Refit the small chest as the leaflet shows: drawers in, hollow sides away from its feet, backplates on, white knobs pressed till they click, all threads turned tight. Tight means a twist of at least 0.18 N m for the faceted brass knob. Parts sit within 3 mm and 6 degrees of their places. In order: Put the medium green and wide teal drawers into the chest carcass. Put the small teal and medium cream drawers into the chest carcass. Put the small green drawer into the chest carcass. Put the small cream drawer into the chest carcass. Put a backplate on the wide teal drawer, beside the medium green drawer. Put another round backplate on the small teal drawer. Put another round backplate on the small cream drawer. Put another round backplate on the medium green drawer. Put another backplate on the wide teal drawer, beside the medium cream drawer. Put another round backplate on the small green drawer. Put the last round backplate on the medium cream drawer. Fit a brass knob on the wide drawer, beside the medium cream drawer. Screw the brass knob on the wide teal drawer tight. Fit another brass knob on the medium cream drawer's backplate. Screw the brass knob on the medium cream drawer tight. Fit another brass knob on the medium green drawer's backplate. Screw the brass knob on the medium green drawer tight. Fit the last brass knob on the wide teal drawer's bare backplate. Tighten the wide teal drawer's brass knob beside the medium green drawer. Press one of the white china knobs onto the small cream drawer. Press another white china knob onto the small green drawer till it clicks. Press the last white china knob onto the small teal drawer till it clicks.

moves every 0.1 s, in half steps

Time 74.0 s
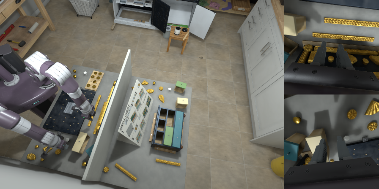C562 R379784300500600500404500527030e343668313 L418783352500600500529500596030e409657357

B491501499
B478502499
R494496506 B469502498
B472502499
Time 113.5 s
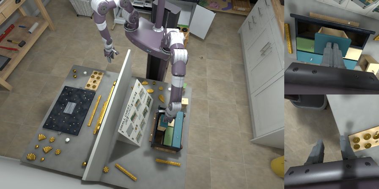C562 R440784491500600500461500408043e440656491 L551770343490599498520504598005e557667396

L499510506501500494500
L490512503501500489500
L484512500503500485500
L483512498503500485500
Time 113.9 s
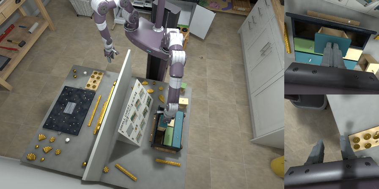C562 R440784491500600500461500408043e440656491 L550773343496600499520502598005e554670395

L490506498501500489500
L496500501
hold
hold
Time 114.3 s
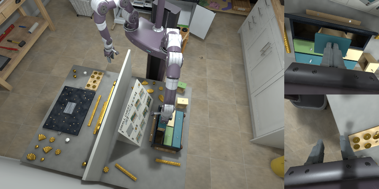C562 R440784491500600500461500408043e440656491 L548774342501600500520500598005e551671395

hold
hold
L501524502
L501552502
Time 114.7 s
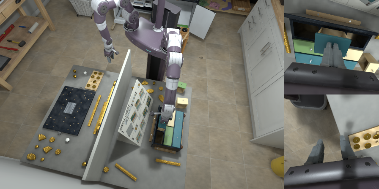C562 R440784491500600500461500408043e440656491 L548776342501600500520500598005e551673395

L501568504
L500566503500500500500
L500550503
L501532504
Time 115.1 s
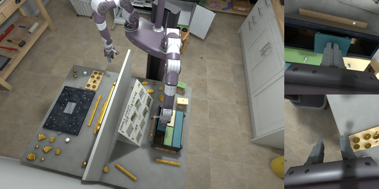C562 R440784491500600500461500408043e440656491 L548790342501600501520499598005e551684392

L501512504
hold
hold
hold
hold
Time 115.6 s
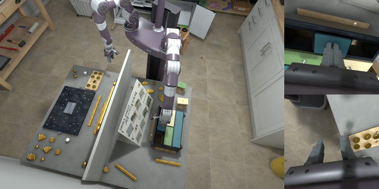C562 R440784491500600500461500408043e440656491 L548792342501600500520500598005e551686392

L500498503500500500525
hold
hold
hold
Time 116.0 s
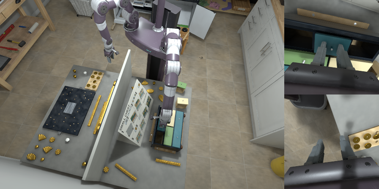C562 R440784491500600500461500408043e440656491 L548792342501600500520499598030e551686392

L505482503500496500500
L515456509500490500500
L531442529500476500500
L547450560500454500500
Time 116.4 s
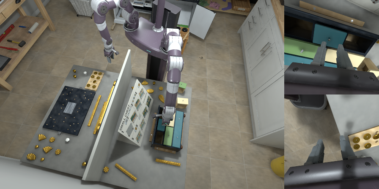C562 R440784491500600500461500408043e440656491 L552785344501600500512500599030e553678393

L556466583500440500500
L559480597500434500500
L558488602500434500500
L555494605500436500500
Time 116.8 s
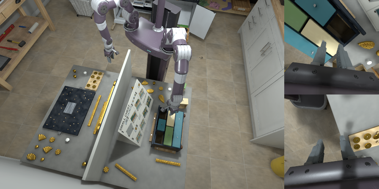C562 R440784491500600500461500408043e440656491 L565780365501600499462501592030e561663400

L554498606500438500500
L554500606502442499500
L552500607502446499500
L552502607503450500500
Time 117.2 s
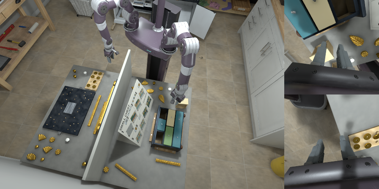C562 R440784491500600500461500408043e440656491 L575780387501600499428501570030e569657407

L551504606501456502500
L551504606500462500500
L549504607502466499500
L549506607502472499500
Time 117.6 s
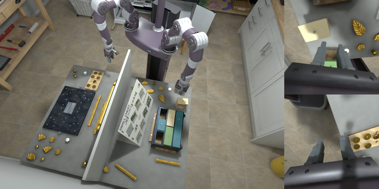C562 R440784491500600500461500408043e440656491 L586781408500600500412500548030e581655414

L547508607500478500500
L545512608500482500500
L542516598502486499500
L536522584502492499500
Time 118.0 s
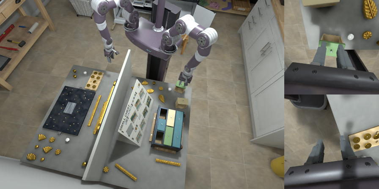C562 R440784491500600500461500408043e440656491 L595784429500600499407500537030e596657424

L523520559
L510510528
hold
hold
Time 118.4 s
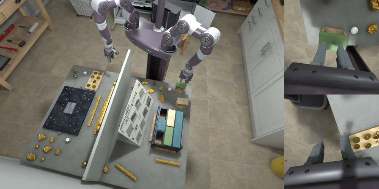C562 R440784491500600500461500408043e440656491 L597786434500600500407500537030e603660429

hold
hold
L496514508502498499492
L493530511
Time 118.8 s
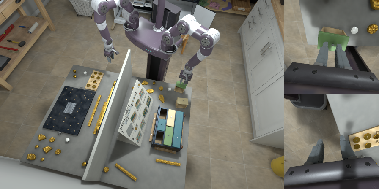C562 R440784491500600500461500408043e440656491 L597789435500600501407500536022e603661428

L494536508
L497530503
L498518501
hold
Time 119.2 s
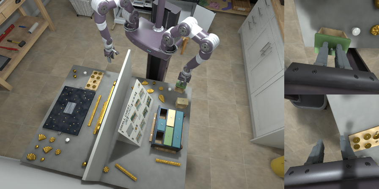C562 R440784491500600500461500408043e440656491 L596794435500600501407500536022e605668426

hold
hold
L501498502500500500478
hold
hold
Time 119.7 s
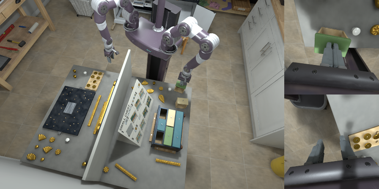C562 R440784491500600500461500408043e440656491 L596794435500600501407500536005e605668426

L498500501
Le505502493
hold
hold
hold
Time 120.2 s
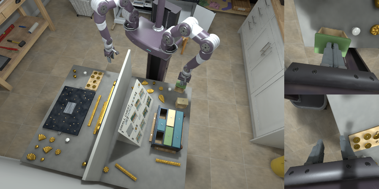C562 R440784491500600500461500408043e439656491 L596794436500600501407500536005e605668426

hold
hold
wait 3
L502484496
L505458488500504500500
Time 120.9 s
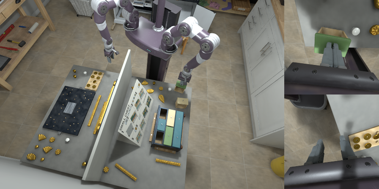C562 R440784491500600500461500408043e439656491 L596792435501600501407500536005e605667426

L511432475500508500500
L514414460500514500500
L512408446500520500500
L507408437500528500500
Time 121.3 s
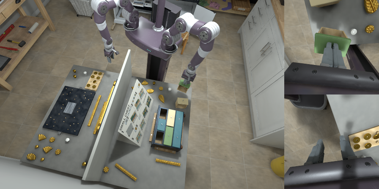C562 R440784491500600500461500408043e439656491 L599777427501600501411501545005e597650427

L500426443498528501500
L494454458498522501500
L490474469500516503500
L491480476501514502500
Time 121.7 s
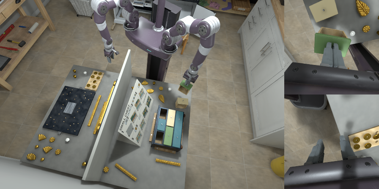C562 R440784491500600500461500408043e439656491 L597766417500600500420500560005e592639425

L492478481500514500500
L492478481500514497500
L490480482502514499500
L480478473502522499500
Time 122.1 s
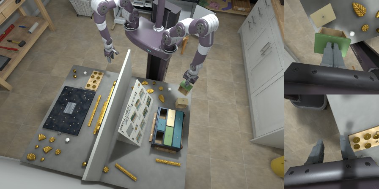C562 R440784491500600500461500408043e439656491 L596762412500600500427500568005e588636424

L456474450500540500500
L434474435498556501500
L419480430498564501500
L411490430498564501500
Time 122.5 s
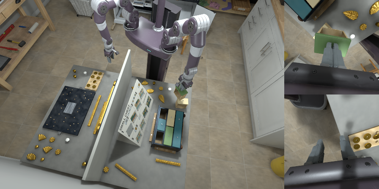C562 R440784491500600500461500408043e439656491 L582757399501600500459500591005e576634420

L411498430498562501500
L413504432500558503500
L417510431500554503500
L420514426500550503500
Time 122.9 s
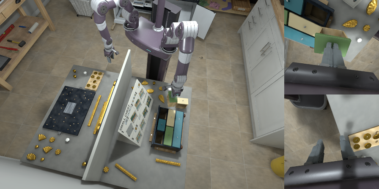C562 R440784491500600500461500408043e439656491 L564759384501600501499499600005e563637414

L430518418497542503500
L444524419497532503500
L461532431498522501500
L478530448498512501500
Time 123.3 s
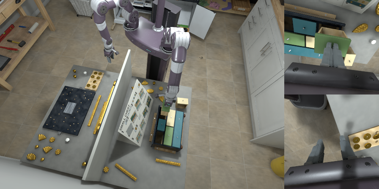C562 R440784491500600500461500408043e439656491 L554764368501600501520499598005e555646405

L491518474
hold
hold
hold
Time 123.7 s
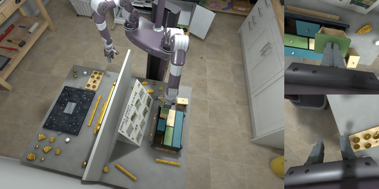C562 R440784491500600500461500408043e439656491 L553766366500600500521500598005e554650403

hold
L504506505499500508500
L508514506497500515500
L512516505496500517500
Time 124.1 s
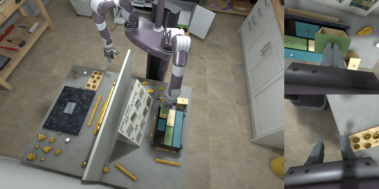C562 R440784491500600500461500408043e439656491 L554768366493600499521503598005e557650403

L512512505496500514500
L511510507
L508510506
L499510506501500494500
